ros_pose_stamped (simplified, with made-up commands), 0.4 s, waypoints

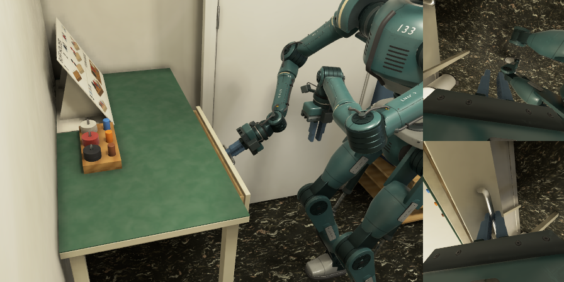R 493 -213 695, 85 -1 -53, -53 0 -85, 10. L 270 -33 847, 4 0 -100, -100 1 -4, 16. Base. Camera 959 951 1583, -27 -79 -55, -95 30 4
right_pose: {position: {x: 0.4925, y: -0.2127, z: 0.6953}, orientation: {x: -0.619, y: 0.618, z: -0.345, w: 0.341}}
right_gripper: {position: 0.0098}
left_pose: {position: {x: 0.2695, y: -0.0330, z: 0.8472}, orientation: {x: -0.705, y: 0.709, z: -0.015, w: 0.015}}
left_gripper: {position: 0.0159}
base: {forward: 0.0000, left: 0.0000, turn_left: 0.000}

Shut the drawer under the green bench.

right_pose: {position: {x: 0.5337, y: -0.2128, z: 0.7001}, orientation: {x: -0.612, y: 0.617, z: -0.353, w: 0.346}}
right_gripper: {position: 0.0069}
left_pose: {position: {x: 0.2692, y: -0.0327, z: 0.8472}, orientation: {x: -0.705, y: 0.709, z: -0.015, w: 0.015}}
